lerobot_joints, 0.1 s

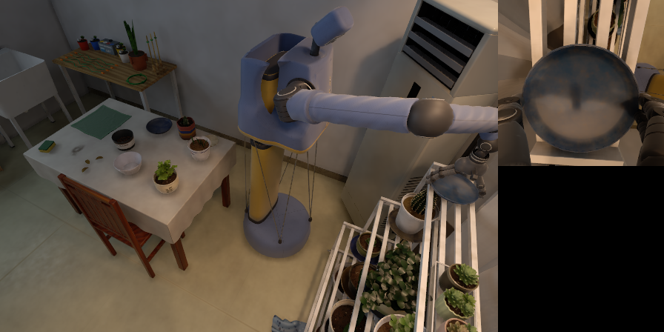R joints 116 17 -120 91 -68 24 -25, 834 -40 1159, 1 1 -100, -99 -13 -1, 152, tips 0 -104 169, 15 104 170, -15 103 170. Torso joints 812. Base. Camera 506 -1247 2140, -37 59 -72, 84 55 2
{"j1.pos": 116.0, "j2.pos": 17.3, "j3.pos": -119.7, "j4.pos": 90.8, "j5.pos": -67.8, "j6.pos": 23.6, "j7.pos": -25.3, "grip.pos": 100, "thumb_x.pos": 0.0, "thumb_y.pos": -104.3, "thumb_z.pos": 169.0, "index_x.pos": 15.2, "index_y.pos": 103.6, "index_z.pos": 170.2, "middle_x.pos": -15.2, "middle_y.pos": 103.1, "middle_z.pos": 170.4, "t1.pos": 812.0, "forward.pos": 0.0, "left.pos": 0.0, "turn_left.pos": 0.0}

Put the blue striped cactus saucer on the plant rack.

{"j1.pos": 116.0, "j2.pos": 17.2, "j3.pos": -119.6, "j4.pos": 90.7, "j5.pos": -67.8, "j6.pos": 23.6, "j7.pos": -25.3, "grip.pos": 100, "thumb_x.pos": 0.0, "thumb_y.pos": -89.5, "thumb_z.pos": 176.0, "index_x.pos": 15.2, "index_y.pos": 89.9, "index_z.pos": 175.9, "middle_x.pos": -15.2, "middle_y.pos": 92.2, "middle_z.pos": 175.3, "t1.pos": 812.0, "forward.pos": -0.1, "left.pos": 0.1, "turn_left.pos": 0.0}
